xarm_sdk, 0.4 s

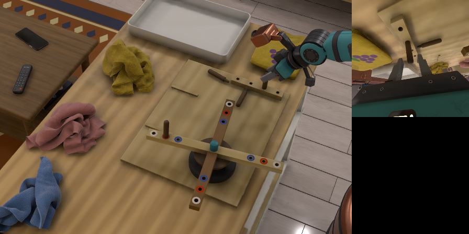R 609 -272 96, 52 -26 -81, 44 90 0, 38. Camera 788 1028 1348, 6 -65 -76, -99 -11 2
arm.set_servo_cartesian([609.4, -271.6, 96.0, 179.8, 35.5, 153.5])
arm.set_gripper_position(293)

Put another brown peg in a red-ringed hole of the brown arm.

arm.set_servo_cartesian([616.5, -275.3, 74.9, 179.8, 35.5, 153.5])
